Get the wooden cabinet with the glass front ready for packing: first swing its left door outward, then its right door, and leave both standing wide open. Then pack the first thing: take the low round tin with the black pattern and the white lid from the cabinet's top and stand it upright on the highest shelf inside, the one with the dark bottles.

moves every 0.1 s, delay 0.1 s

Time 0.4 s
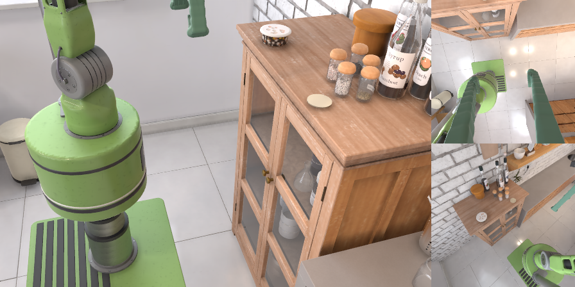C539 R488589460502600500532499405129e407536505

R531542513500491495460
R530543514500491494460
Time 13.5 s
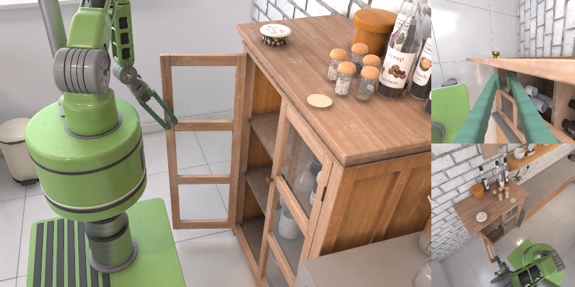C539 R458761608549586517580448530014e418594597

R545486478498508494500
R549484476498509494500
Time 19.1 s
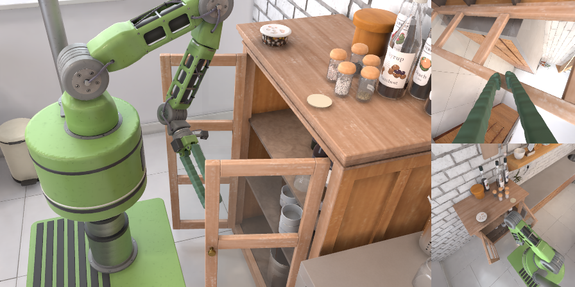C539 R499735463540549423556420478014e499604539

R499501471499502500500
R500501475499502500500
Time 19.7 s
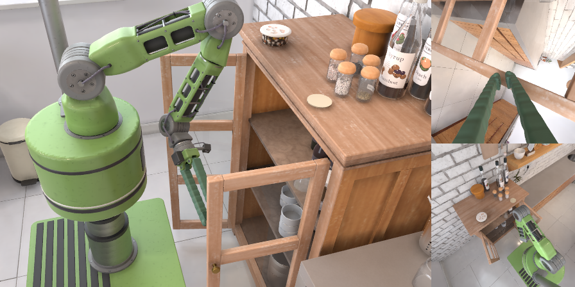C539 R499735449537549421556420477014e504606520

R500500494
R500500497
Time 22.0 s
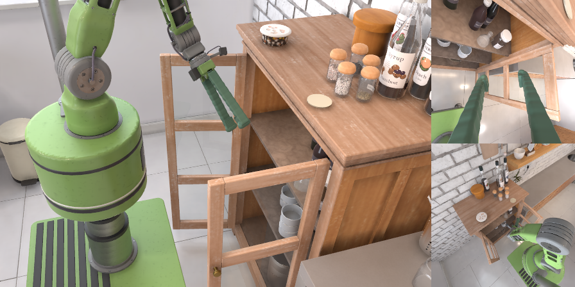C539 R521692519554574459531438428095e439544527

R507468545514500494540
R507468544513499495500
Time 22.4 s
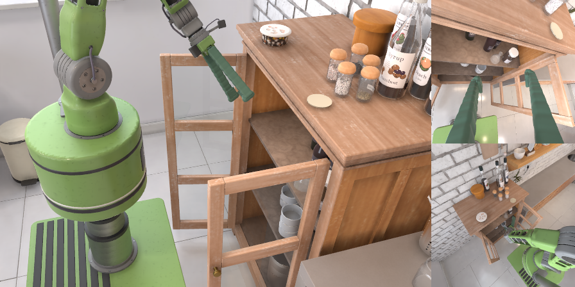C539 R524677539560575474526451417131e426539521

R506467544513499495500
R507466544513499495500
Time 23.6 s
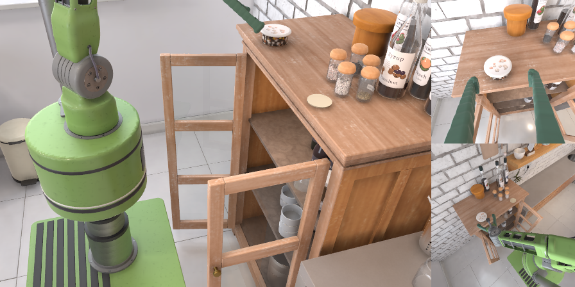C539 R537637595574566515522497402140e420538519

R520512510502501499500
R517514505
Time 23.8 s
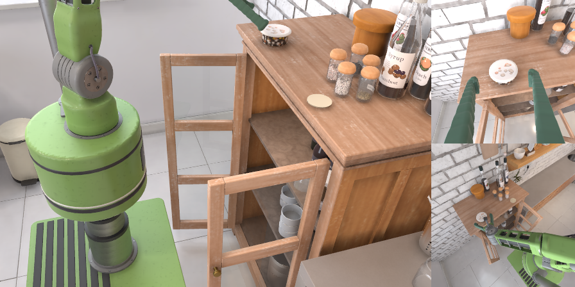C539 R541638598575565516521500402140e424539523

R513512503
R506506500500500499500
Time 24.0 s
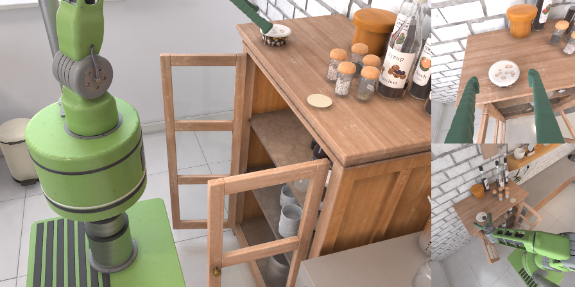C539 R545642600574565516520500402140e426540525

hold
R500500500
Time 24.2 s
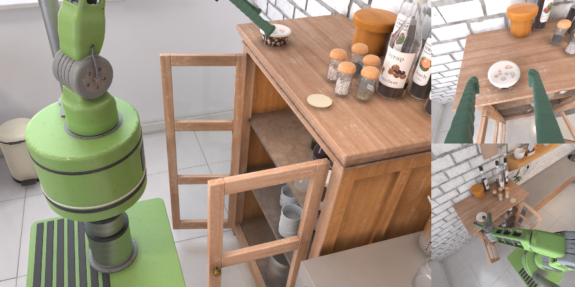C539 R546643599575565516520500402140e427540526

hold
R502501500
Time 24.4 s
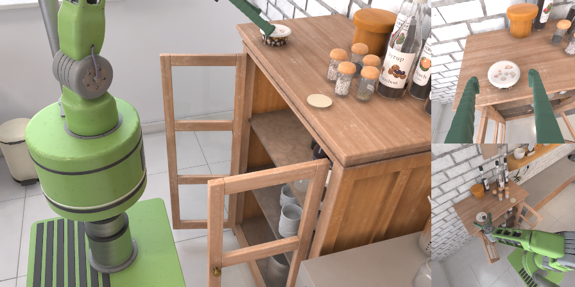C539 R546643599575564516520500402140e427540526

R508508501500502500500
R516516503500503500500
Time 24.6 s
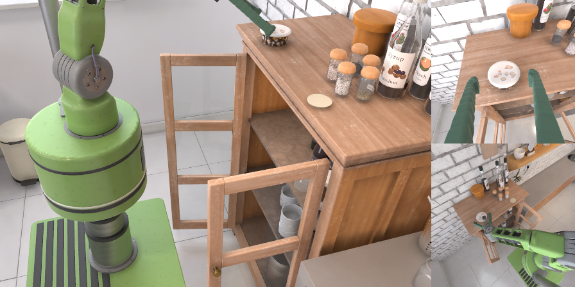C539 R546643599575564516520500402140e427540526

R522521505500503500500
R523520505500503500476
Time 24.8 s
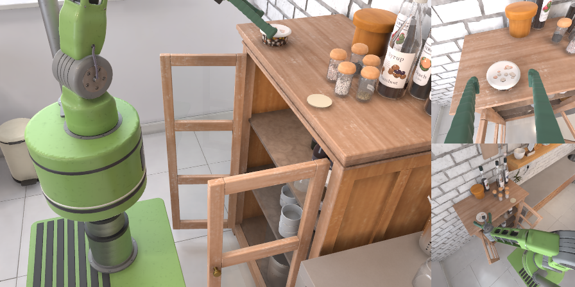C539 R549646600575564514518500402140e431542529

R517514503
R510509502
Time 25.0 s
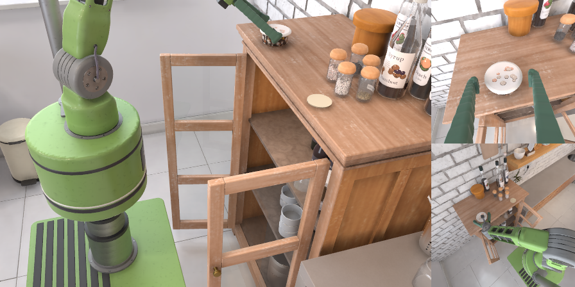C539 R555652601575565512515500401140e437545535

R505504501
R501501500500501500500
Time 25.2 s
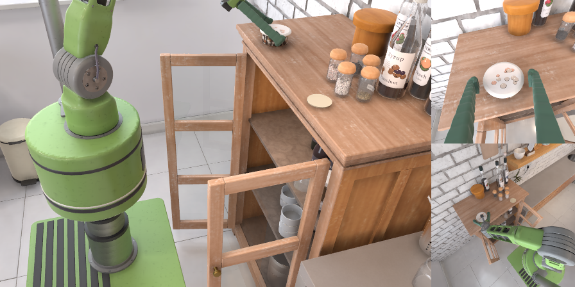C539 R557653601575565512515500401134e438546535

R500500500
R500500500500500500486
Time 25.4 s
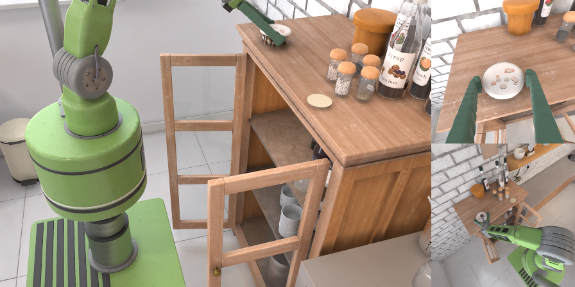C539 R557653601575565511515500401118e438546536

hold
hold
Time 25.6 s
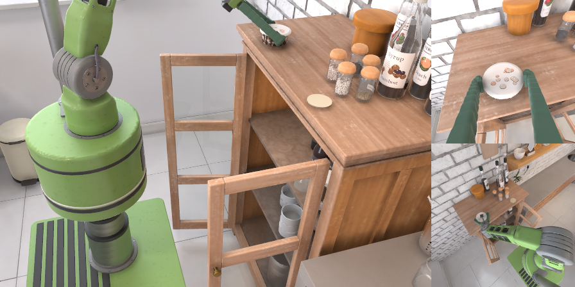C539 R557653601575565511515500401115e438546536

R500500500500500500492
R499499500
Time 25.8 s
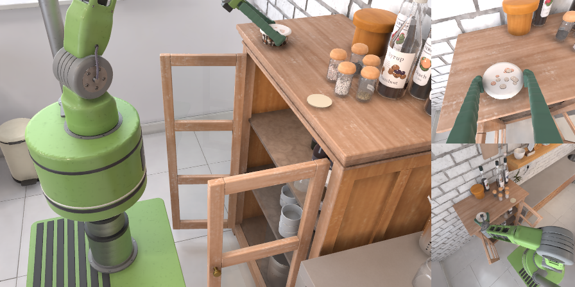C539 R557653601575565511515500401114e438546536

R499494500
R498488500
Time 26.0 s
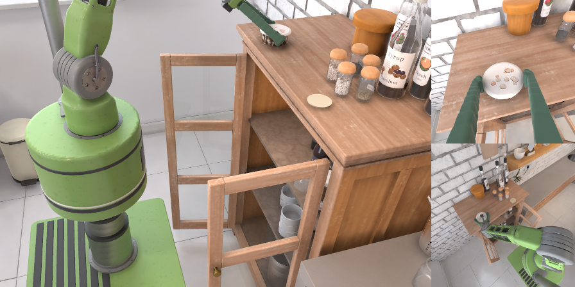C539 R557653601575565511515500401114e438546536

R497485499500501500500
R496485498
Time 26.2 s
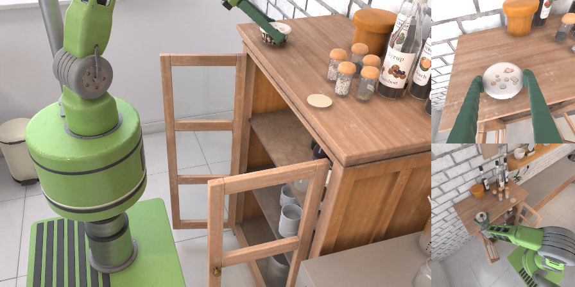C539 R557650601575565511515500401114e436545534

R497490499
R499497500
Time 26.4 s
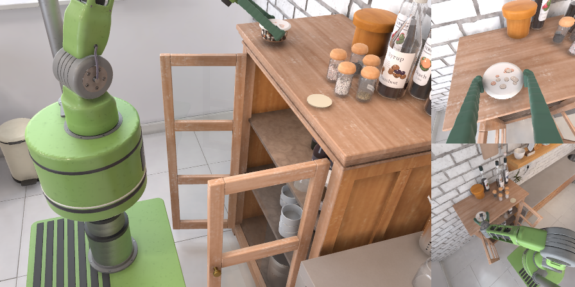C539 R556647601576565510514500401114e435544533

hold
hold
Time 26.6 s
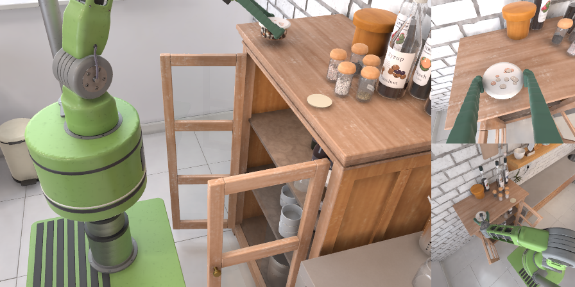C539 R556647601576565510514500401114e435544533

hold
hold
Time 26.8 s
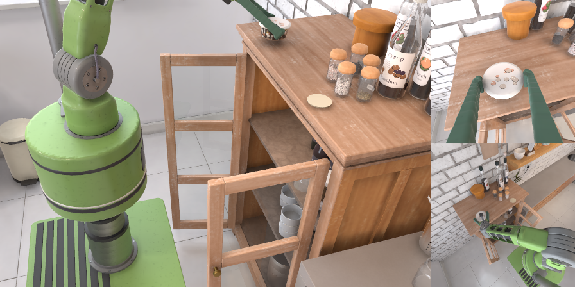C539 R556647601576565510514500401114e435544533

hold
hold
R498499499
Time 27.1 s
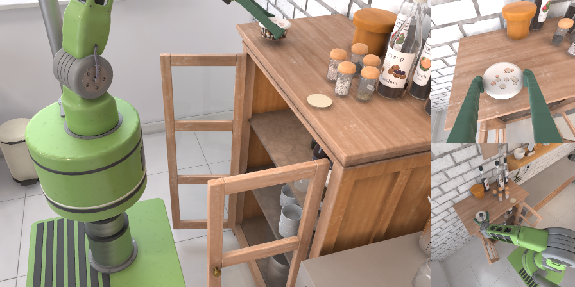C539 R556647601576565510514500401114e435544533

R488499497500501500500
R476498493
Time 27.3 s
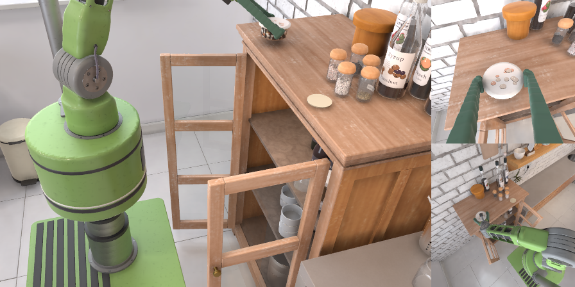C539 R555647601576565510514500401114e434544532

R463497489500502500500
R453498486500502500500
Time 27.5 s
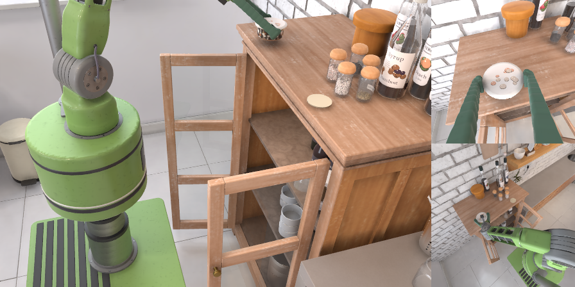C539 R548646599576564510513500401114e429542529

R450501485500502500500
R451506484499502501500
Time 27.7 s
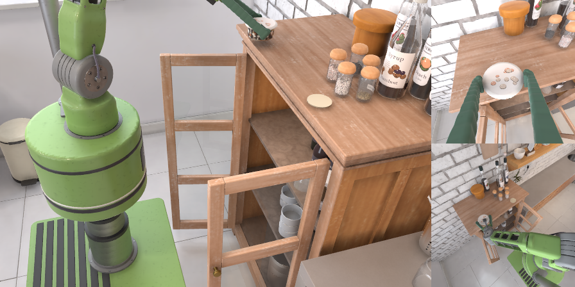C539 R540646597577564509512500401114e426540527

R457517486499503502500
R465529489
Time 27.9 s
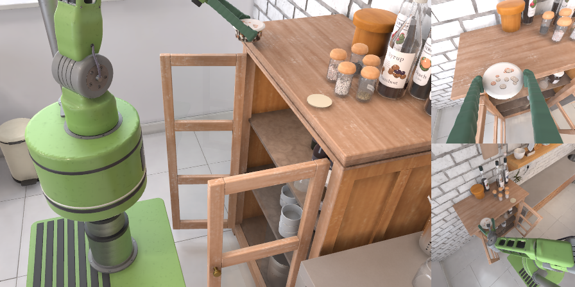C539 R527647593577563508510500401114e419538522

R476541493500503501500
R487549496500503501500
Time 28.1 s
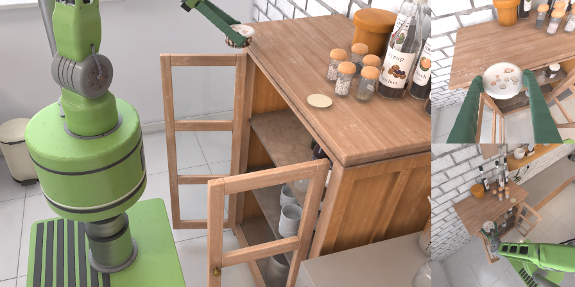C539 R521652591577564507509500400114e418538523

R500552499499502501500
R509552501500502501500
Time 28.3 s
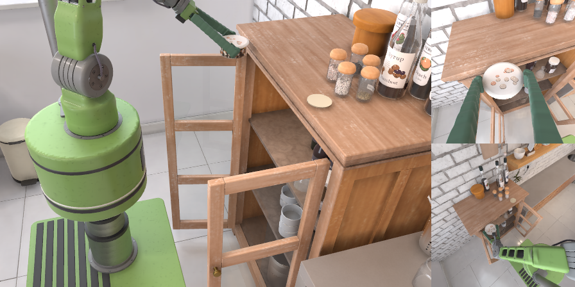C539 R518666591577564504506500400114e424542534

R516549503
R521547505500501500500
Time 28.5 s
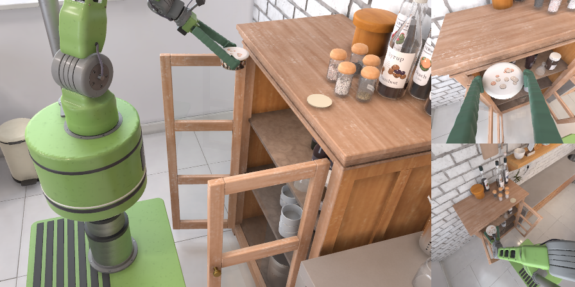C539 R521677591577564503504500400114e431546543

R524546505
R526545505
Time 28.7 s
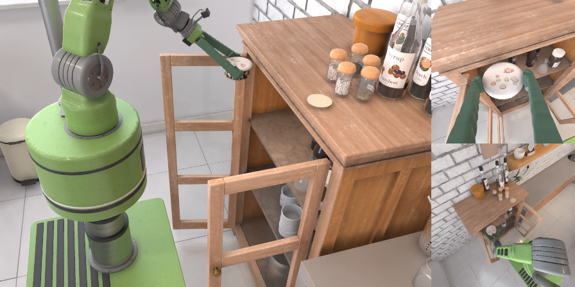C539 R525685592577564502503500400114e434549547

R528543505
R529542505501500500500
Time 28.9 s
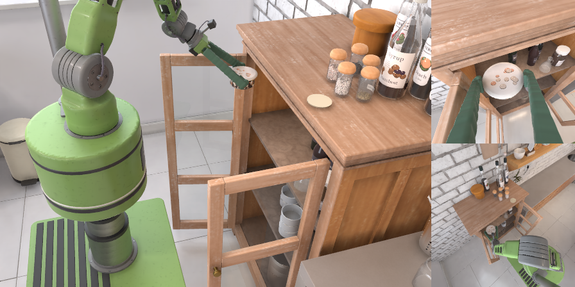C539 R532698593577564502503499400114e446560558

R530542505
R530542504
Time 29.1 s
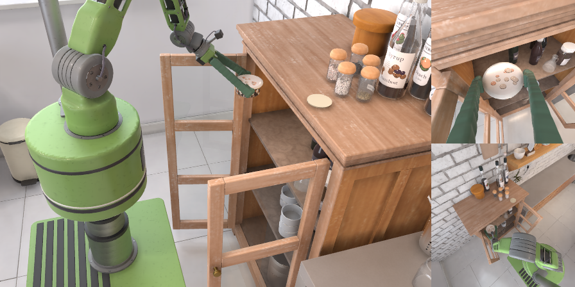C539 R539707594577564502503500400114e453568563

R530542504
R530542504500498500500
